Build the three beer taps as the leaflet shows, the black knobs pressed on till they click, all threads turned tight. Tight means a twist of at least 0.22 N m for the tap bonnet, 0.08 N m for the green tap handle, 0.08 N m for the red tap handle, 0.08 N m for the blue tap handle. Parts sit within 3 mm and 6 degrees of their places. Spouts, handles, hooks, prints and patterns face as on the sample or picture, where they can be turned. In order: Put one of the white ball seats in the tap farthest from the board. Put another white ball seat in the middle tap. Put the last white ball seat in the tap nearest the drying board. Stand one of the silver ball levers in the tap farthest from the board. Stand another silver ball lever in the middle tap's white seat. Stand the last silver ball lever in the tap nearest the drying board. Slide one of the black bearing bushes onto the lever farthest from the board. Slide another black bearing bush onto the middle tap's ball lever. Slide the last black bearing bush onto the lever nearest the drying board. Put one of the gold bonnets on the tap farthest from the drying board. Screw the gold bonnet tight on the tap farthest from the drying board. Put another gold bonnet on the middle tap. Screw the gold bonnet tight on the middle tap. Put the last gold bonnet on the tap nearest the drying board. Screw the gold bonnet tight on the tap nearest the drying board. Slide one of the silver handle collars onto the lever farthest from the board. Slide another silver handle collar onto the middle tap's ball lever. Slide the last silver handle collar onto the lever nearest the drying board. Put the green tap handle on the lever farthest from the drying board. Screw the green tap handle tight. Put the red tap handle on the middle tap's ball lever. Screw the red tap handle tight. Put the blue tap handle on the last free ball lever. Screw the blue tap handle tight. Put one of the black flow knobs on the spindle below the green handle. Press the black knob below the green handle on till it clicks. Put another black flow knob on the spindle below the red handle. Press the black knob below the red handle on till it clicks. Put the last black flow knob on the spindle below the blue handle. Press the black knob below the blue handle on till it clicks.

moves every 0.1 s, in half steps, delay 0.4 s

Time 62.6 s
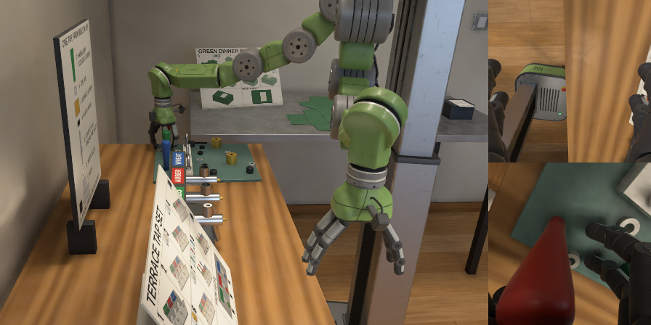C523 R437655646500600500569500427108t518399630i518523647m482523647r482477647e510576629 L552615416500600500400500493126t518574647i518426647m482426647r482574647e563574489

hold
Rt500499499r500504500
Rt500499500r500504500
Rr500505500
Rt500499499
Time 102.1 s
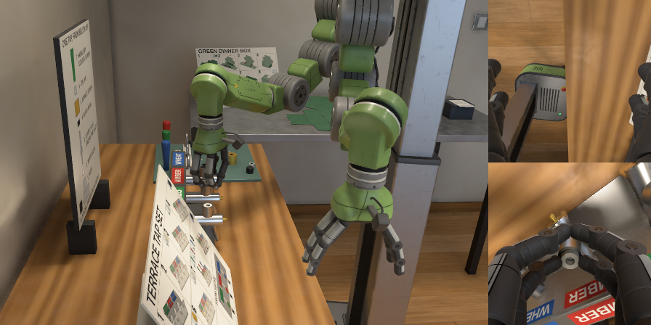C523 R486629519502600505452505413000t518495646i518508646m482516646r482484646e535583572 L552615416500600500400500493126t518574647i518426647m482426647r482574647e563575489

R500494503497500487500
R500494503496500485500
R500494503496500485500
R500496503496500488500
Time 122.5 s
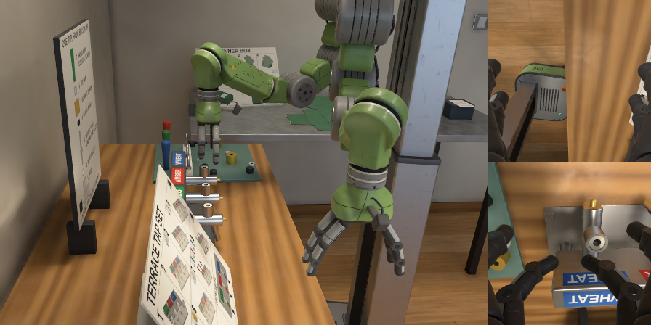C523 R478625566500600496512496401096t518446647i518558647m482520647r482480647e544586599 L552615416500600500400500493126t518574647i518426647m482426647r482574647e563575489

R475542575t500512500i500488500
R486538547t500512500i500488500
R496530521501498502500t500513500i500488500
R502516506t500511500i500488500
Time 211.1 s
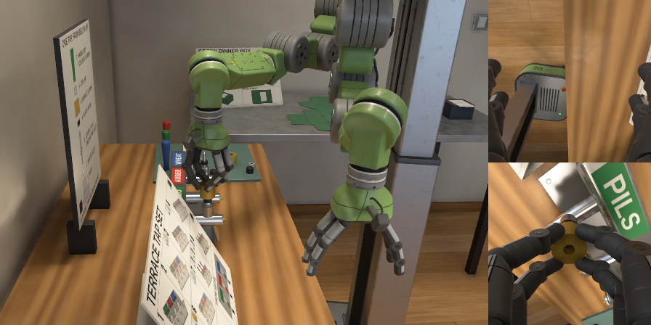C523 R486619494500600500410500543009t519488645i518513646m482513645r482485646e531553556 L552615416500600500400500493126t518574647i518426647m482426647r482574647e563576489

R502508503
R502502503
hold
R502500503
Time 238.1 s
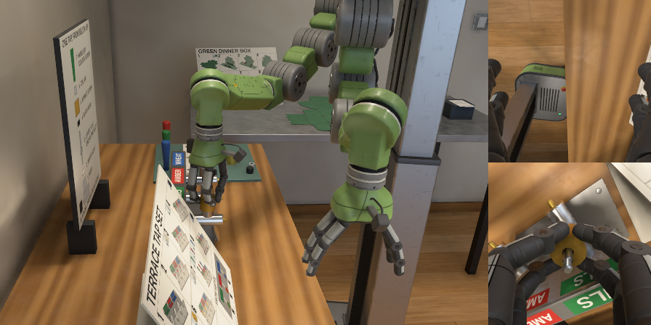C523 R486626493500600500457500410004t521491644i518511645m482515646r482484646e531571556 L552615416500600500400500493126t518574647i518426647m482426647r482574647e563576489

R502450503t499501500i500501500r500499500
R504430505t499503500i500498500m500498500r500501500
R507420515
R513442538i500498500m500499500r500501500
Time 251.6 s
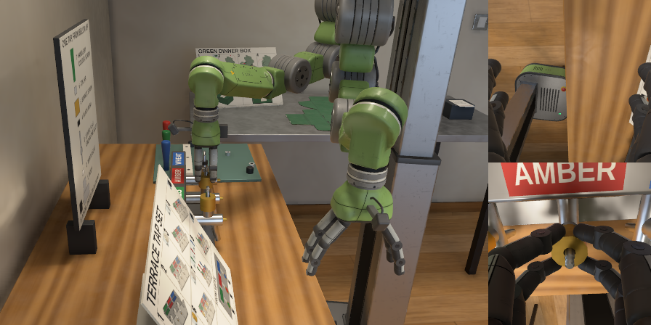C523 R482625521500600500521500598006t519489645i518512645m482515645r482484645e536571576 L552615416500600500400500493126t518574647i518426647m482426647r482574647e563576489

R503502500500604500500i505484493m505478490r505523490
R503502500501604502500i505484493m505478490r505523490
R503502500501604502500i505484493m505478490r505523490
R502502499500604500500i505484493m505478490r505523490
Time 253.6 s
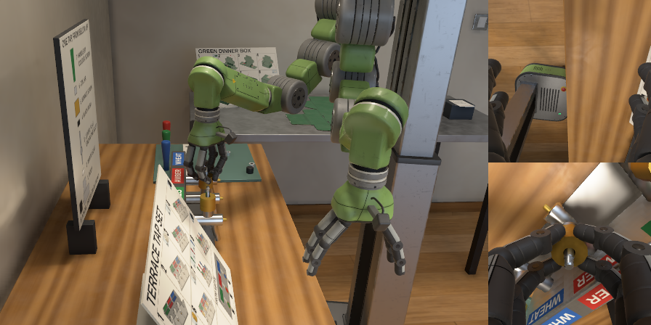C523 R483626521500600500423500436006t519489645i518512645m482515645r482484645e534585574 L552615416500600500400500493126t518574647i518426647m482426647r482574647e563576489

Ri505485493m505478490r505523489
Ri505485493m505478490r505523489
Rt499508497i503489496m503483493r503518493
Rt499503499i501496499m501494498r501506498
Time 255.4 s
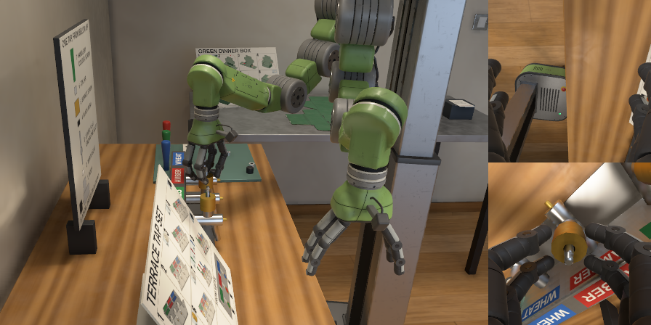C523 R483625521500600500469500405029t518477647i518522647m482522646r482477647e534584574 L552615416500600500400500493126t518574647i518426647m482426647r482574647e563576489

R501498502500396500500
R501498502500396500500
R502498503500396500500
R501498502500394500500
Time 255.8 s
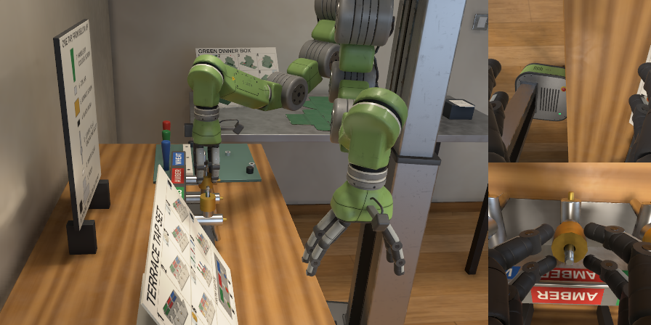C523 R483625521500600500537500407028t518478647i518522646m482522646r482478647e535582575 L552615416500600500400500493126t518574647i518426647m482426647r482574647e563576489

R501498502500396500500
R504498502500396500500
R504496502500396500500
R501496502500396500500
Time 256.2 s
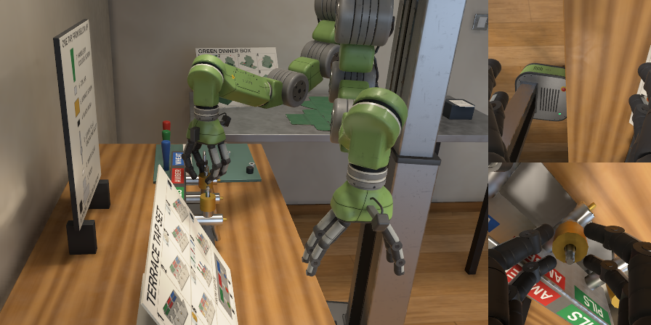C523 R482625521500600500596500471028t518478647i518522646m482522646r482478647e535579575 L552615416500600500400500493126t518574647i518426647m482426647r482574647e563576489

R501498502499396498500
R501498502497396500500
R502498503498396501500
R502498503500396500500
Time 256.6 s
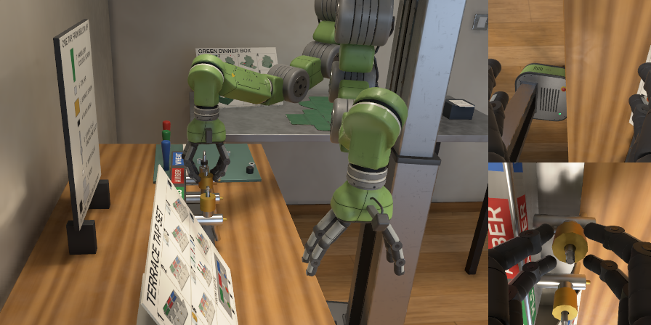C523 R483624521500600501588499548028t518478647i518522646m482522646r482478647e535576575 L552615416500600500400500493126t518574647i518426647m482426647r482574647e563576489

R503498500500396500500
R501496502498396501500
R502498503498396501500
R502498503500396500500
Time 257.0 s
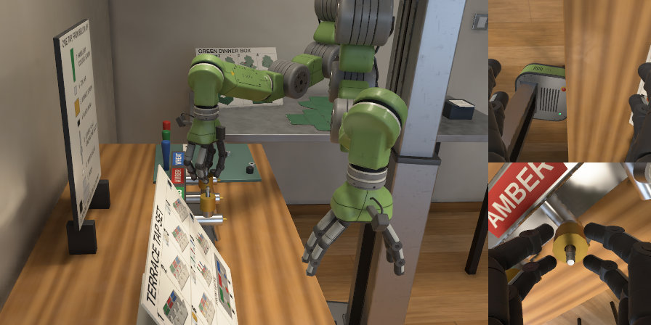C523 R483624521501600500537499593028t518478647i518522646m482522646r482478647e536573576 L552615416500600500400500493126t518574647i518426647m482426647r482574647e563576489

R502500503500396500500
R501502502500396500500
R501506502500404500500
R503504500500440500500
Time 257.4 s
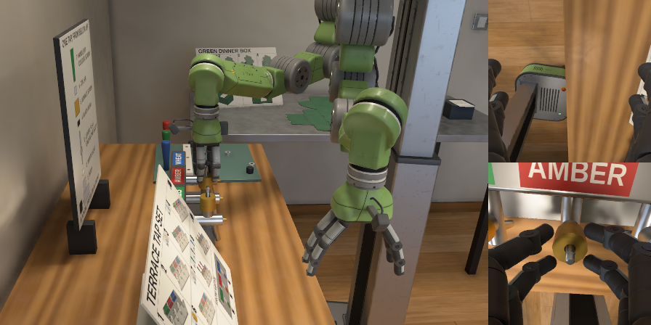C523 R483624521500600500459500591028t518478647i518522646m482522646r482478647e536570576 L552615416500600500400500493126t518574647i518426647m482426647r482574647e563576489

hold
hold
R502498503498500501500
hold
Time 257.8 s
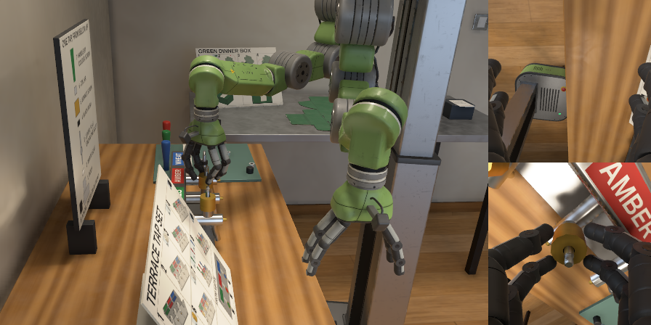C523 R483625521500600501412500547028t518478647i518522646m482522646r482478647e536568576 L552615416500600500400500493126t518574647i518426647m482426647r482574647e563576489

hold
hold
hold
hold
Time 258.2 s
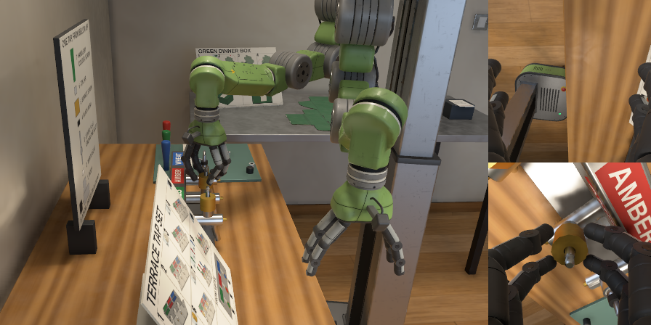C523 R483625521500600500412500547028t518478647i518522646m482522646r482478647e537568576 L552615416500600500400500493126t518574647i518426647m482426647r482574647e563576489

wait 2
Rt500506500i500495500m500495500r500505500
hold
R502498503500502500500t500506500m500495500r500505500
R502498503500510500500t500506500i500495500m500495500r500505500
R501498502500546500500t500501500i500495500m500495500r500505500
R501498502500584500500i500499500m500499500r500502500
R501498502500600500500t500508497i500492497m500491497r500508497
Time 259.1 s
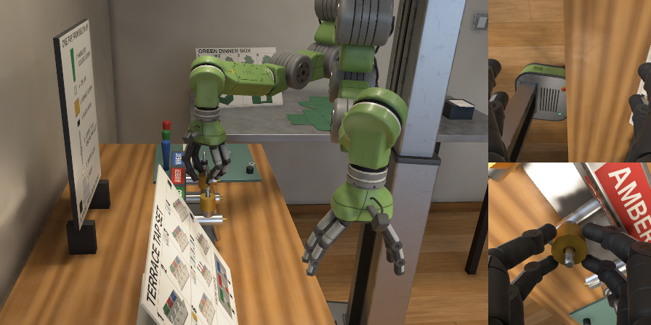C523 R483625521500600500412500547019t518483647i518518647m482518647r482482647e537568576 L552615416500600500400500493126t518574647i518426647m482426647r482574647e563576489

R501498502500604500500t500515494i500485493m500483492r500516493
R501498502500606500500t500519491i500478489m500476488r500522489
R501498502500604500500t500517492i500479490m500477489
R502496503501604502500
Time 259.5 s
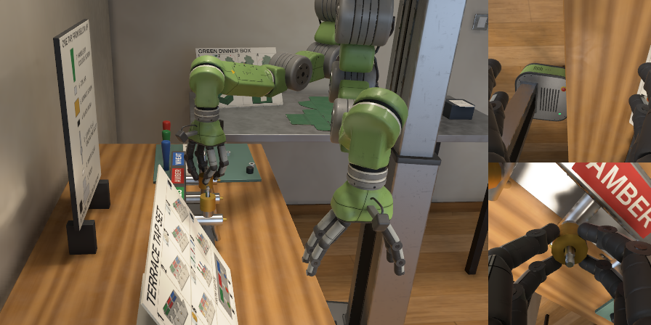C523 R483625521500600500440500580017t518483647i518516647m482517647r482484647e536570576 L552615416500600500400500493126t518574647i518426647m482426647r482574647e563576489

R504496502500604503500m500478490
R503496500498606501500
R503496500500606500500
R503496500500604500500
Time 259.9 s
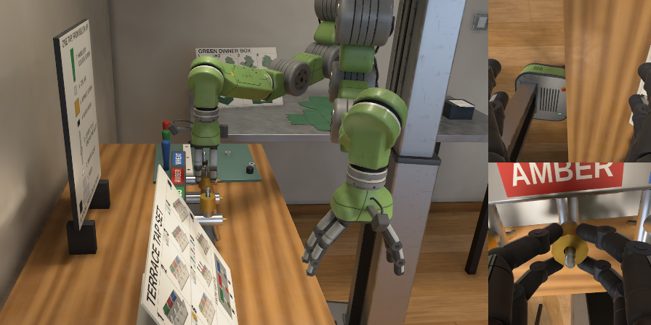C523 R483625521501600500515500599008t520488645i518513645m482515646r482486646e536574576 L552615416500600500400500493126t518574647i518426647m482426647r482574647e563576489

R503496500500604500500
R501496502500604500500
R501496502500604500500
R501496502501606502500
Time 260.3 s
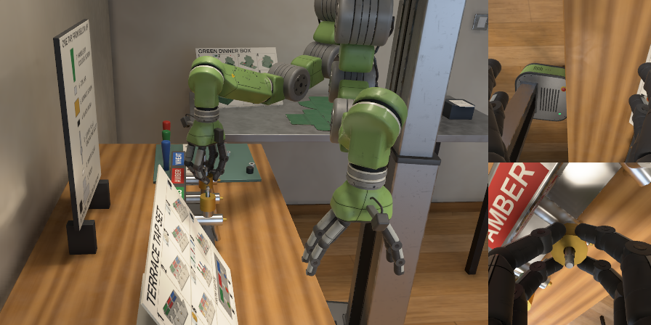C523 R483625521500600500587500550007t520490645i518513645m482515646r482486646e536577576 L552615416500600500400500493126t518574647i518426647m482426647r482574647e563576489

R501496502501606502500
R501496502500604500500
R501496502500604500500
R501496502500606500500
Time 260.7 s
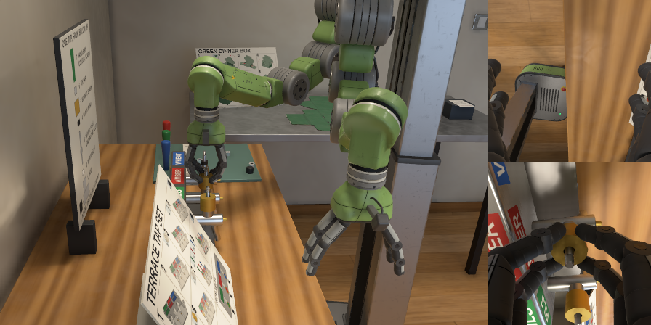C523 R483626521500600500598500483007t520490645i518513645m482515646r482486646e535580575 L552615416500600500400500493126t518574647i518426647m482426647r482574647e563576489

R501496502500606500500
R501496502500604500500
R501496502500604500500
R501496502500604500500
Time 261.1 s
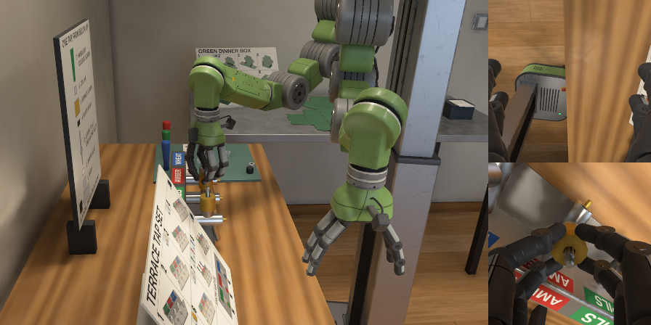C523 R483626521500600500556500417007t520490645i518513645m482515646r482486646e535583575 L552615416500600500400500493126t518574647i518426647m482426647r482574647e563576489

R501496502500604500500
R501496502500604500500
R502496503500606500500
R502496503500606500500
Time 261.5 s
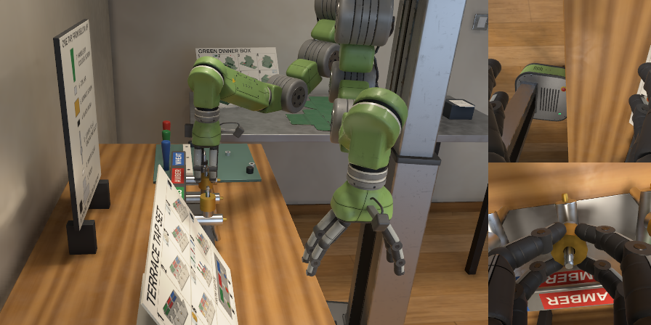C523 R483626521500600500480500402007t520490645i518513645m482515646r482486646e535585574 L552615416500600500400500493126t518574647i518426647m482426647r482574647e563576489

R502496503500598500500
R502496503498560501500
hold
R502496503500502500500t498507497i500487495m500485494r500514494
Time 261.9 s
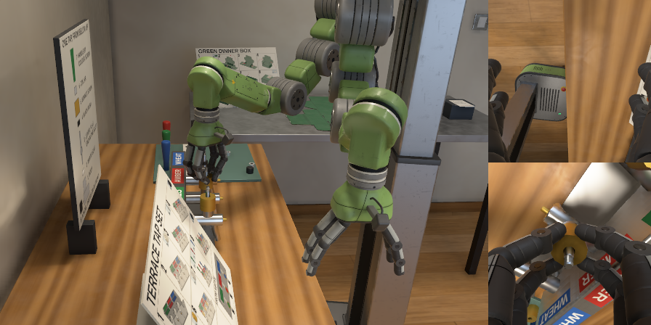C523 R483626521500600500416500446007t520490645i518513645m482514646r482486646e534586574 L552615416500600500400500493126t518574647i518426647m482426647r482574647e563576489

Ri500486494m500484493r500515493
Rt498509496i500484493m500482492r500518492
Rt499507497i500487495m500486494r500515494
Rt499503498i500492497m500491496r500510496
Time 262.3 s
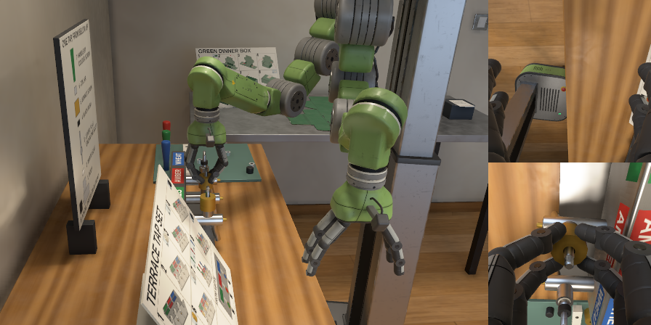C523 R483626521500600500402500480007t520490645i518513645m482515646r482486646e534587574 L552615416500600500400500493126t518574647i518426647m482426647r482574647e563576489

Rt499495500i500502500m500500499r500500499
R502494503t499490502i500508501m500506501r500494501
R502494503500498500500t499489502i500509501m500507501r500493501
R502494503t498491501i500508501m500507501r500493501
R504496502500492500500t499496500i500504500m500504500r500496500
R503498500500454500500t499500500i500501500m500501500r500499500
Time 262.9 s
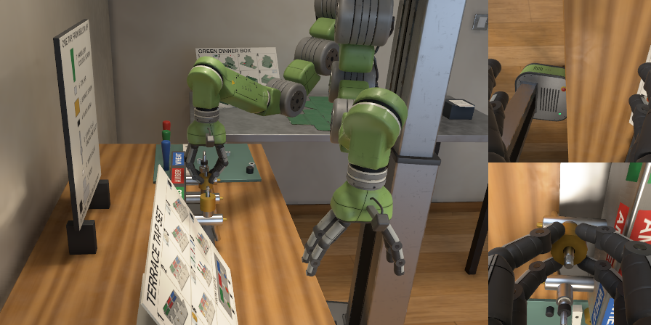C523 R483626521500600500402500480011t520487645i518514646m482516646r482484646e534587574 L552615416500600500400500493126t518574647i518426647m482426647r482574647e563576489

R501500502500416500500
R501498502500400500500
R502498503500396500500
R504498502500396500500
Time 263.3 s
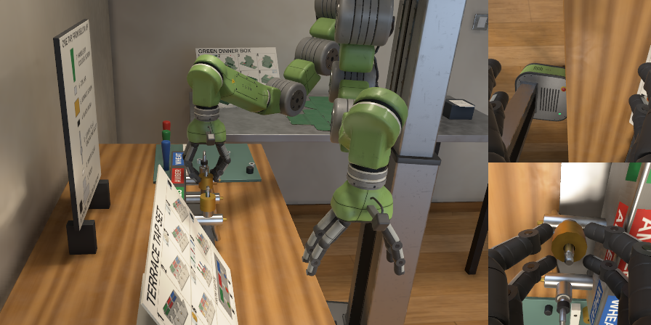C523 R483625521500600500404500472030t519477647i518523647m482523647r482477647e534586574 L552615416500600500400500493126t518574647i518426647m482426647r482574647e563576489

R502498503500396500500
R502498503500396500500
R501498502499396498500
R501498502500396500500
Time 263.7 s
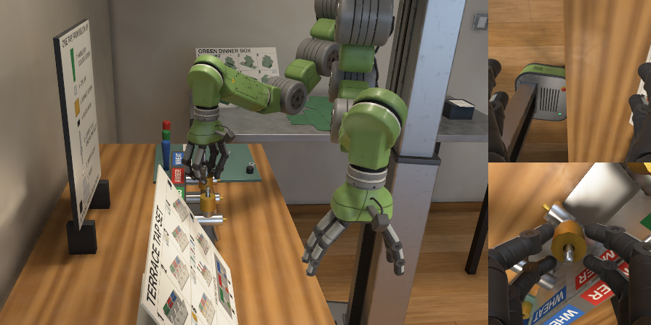C523 R483625521500600500449500414028t518478647i518522647m482522647r482478647e534585574 L552615416500600500400500493126t518574647i518426647m482426647r482574647e563576489

R503496500500396500500
R504498502500396500500
R502498503500396500500
R501498502500396500500
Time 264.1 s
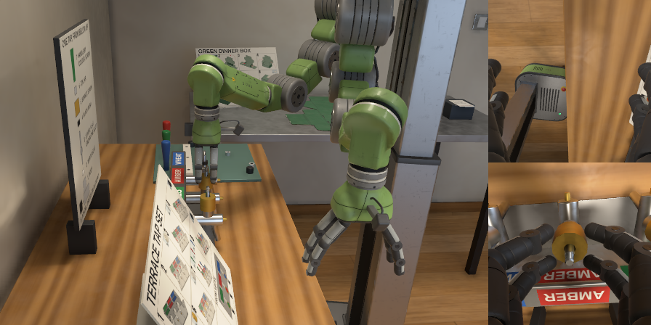C523 R483625521500600500526500403028t518478647i518522647m482522647r482478647e535583574 L552615416500600500400500493126t518574647i518426647m482426647r482574647e563576489

R501498502500398500500
R501498502498398501500
R502498503500396500500
R502498503500396500500
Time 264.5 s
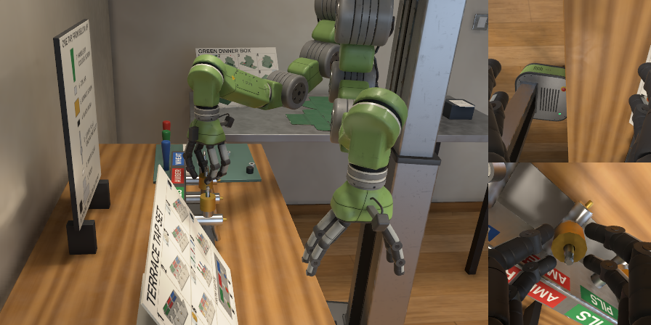C523 R483625521500600500587500451028t518478647i518522647m482522647r482478647e535581575 L552615416500600500400500493126t518574647i518426647m482426647r482574647e563576489

R503498500500396500500
R504498502500396500500
R502498503498396501500
R501498502498396501500
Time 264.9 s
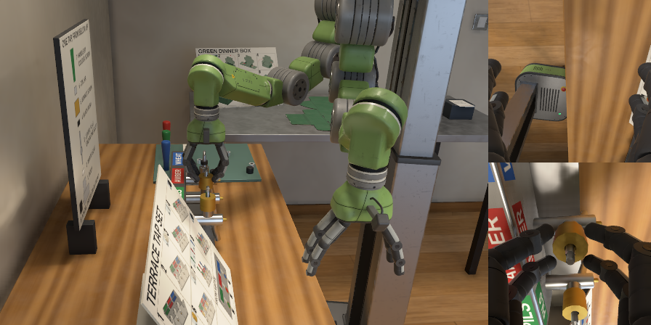C523 R483624521500600500593500536028t518478647i518522647m482522647r482478647e535578575 L552615416500600500400500493126t518574647i518426647m482426647r482574647e563576489

R501498502500396500500
R501498502500396500500
R501498502500396500500
R502498503500396500500
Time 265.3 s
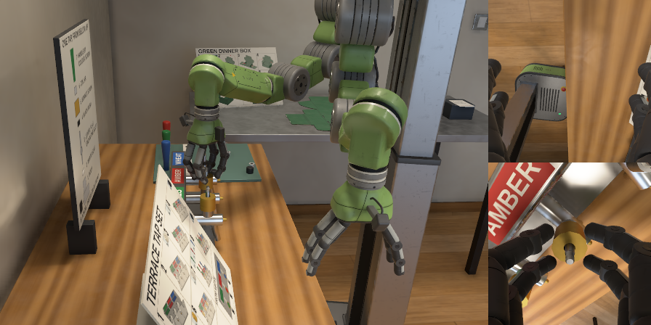C523 R483624521500600500539500592028t518478647i518522647m482522647r482478647e536575576 L552615416500600500400500493126t518574647i518426647m482426647r482574647e563576489

R504498502500398500500
R502500503500398500500
R502502503500404500500
R501502502499440498500
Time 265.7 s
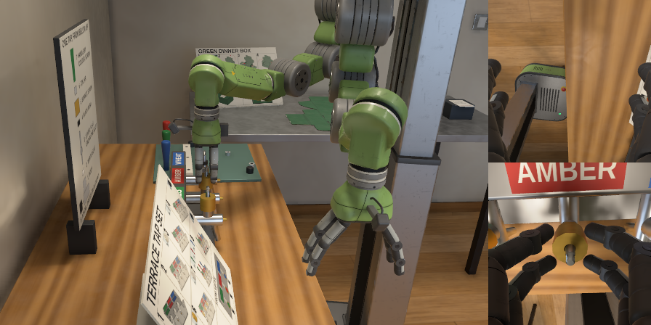C523 R483624521500600500462500592028t518478647i518522647m482522647r482478647e536572576 L552615416500600500400500493126t518574647i518426647m482426647r482574647e563576489

R501500502499478498500
Re503486500
Re502488499
hold
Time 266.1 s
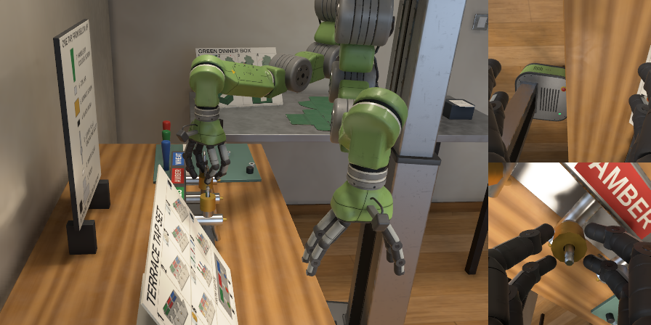C523 R483625521500600500414500551028t518478647i518522647m482522647r482478647e536569576 L552615416500600500400500493126t518574647i518426647m482426647r482574647e563576489

hold
Rt500504500i500497500m500497500r500503500
R501498502500502503500t500506500i500495500m500495500r500505500
Rt500506500m500495500r500505500
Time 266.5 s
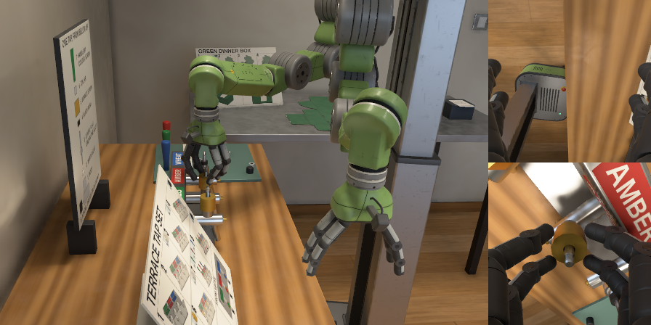C523 R483625521501600500413500549028t518478647i518522647m482522647r482478647e536567576 L552615416500600500400500493126t518574647i518426647m482426647r482574647e563576489

R503498500500508500500t500506500i500495500m500495500r500505500
R504498502500546500500t500500499i500495500m500495500r500501500
R502500503500584500500i500495500m500499500
R501500502500600500500t500506498i500495498m500493498r500506498
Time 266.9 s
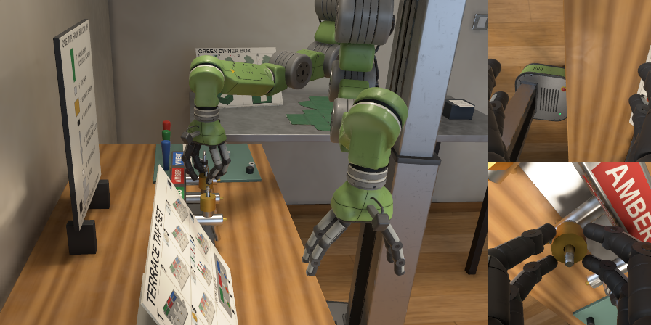C523 R483625521499600500413499550020t518483647i518519647m482518647r482481647e537568576 L552615416500600500400500493126t518574647i518426647m482426647r482574647e563576489

R501498502500604500500t500514496i500488495m500485494r500515495
R504498502500604500500t500519493i500481491m500477489r500523490
R504498502500604500500i500479490m500476489r500523490
R502498503500606500500i500478489m500478490r500520490
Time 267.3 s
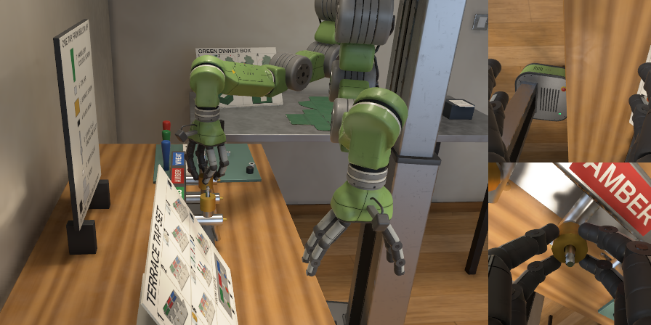C523 R483625521500600500451500587016t518483646i518515647m482517647r482482647e536570576 L552615416500600500400500493126t518574647i518426647m482426647r482574647e563576489

R502498503500604500500i500480490m500479490
R501498502500604500500
R501498502501604502500
R502498503501604502500
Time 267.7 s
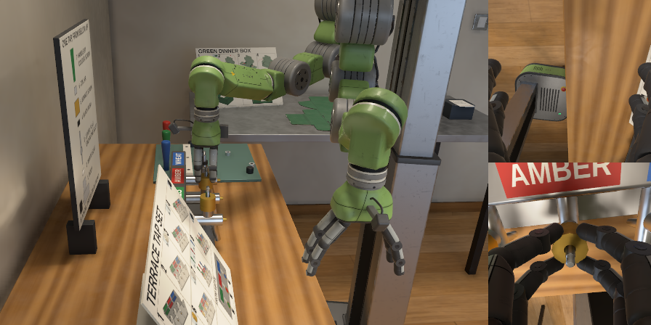C523 R483625521500600500518500598011t519487646i518514646m482514646r482486646e536574576 L552615416500600500400500493126t518574647i518426647m482426647r482574647e563576489

R502498503500604500500
R501498502500604500500
R501498502500604500500
R504498502500606500500
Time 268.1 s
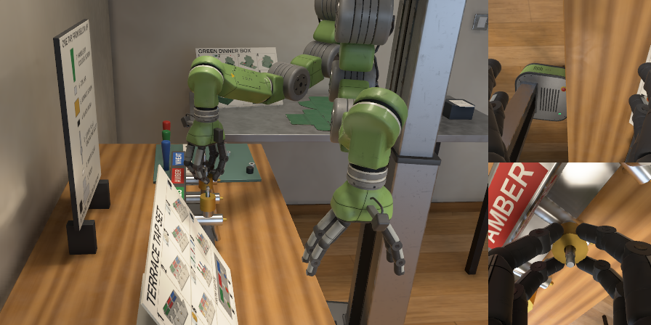C523 R483625521500600500583500556011t519487646i518514646m482514646r482486646e536577575 L552615416500600500400500493126t518574647i518426647m482426647r482574647e563576489

R501498502500606500500
R501498502500604500500
R503498500500604500500
R503498500500604500500
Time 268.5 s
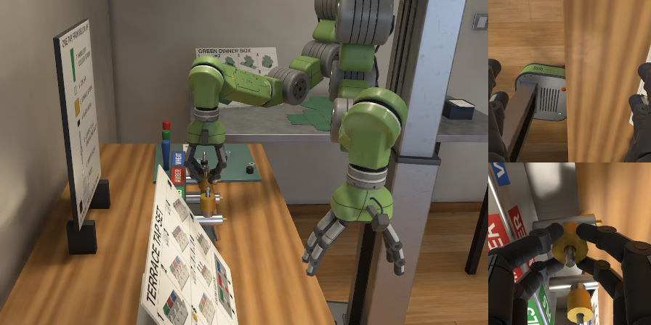C523 R483625521500600500598500481011t519487646i518514646m482514646r482486645e535580575 L552615416500600500400500493126t518574647i518426647m482426647r482574647e563576489

R501498502500604500500
R501498502500604500500t499515493i501480491m501480491r501519492
R501498502500604500500
R501498502500604500500
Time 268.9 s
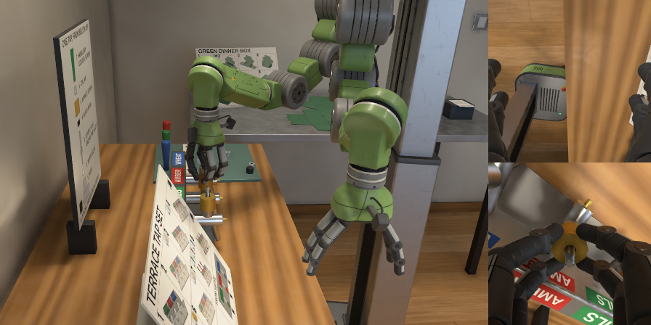C523 R483625521500600500546500411011t519487646i518514645m482514646r482486645e535582575 L552615416500600500400500493126t518574647i518426647m482426647r482574647e563576489

R501498502501604502500
R501498502501604502500
R501498502498604501500
R501498502498604501500
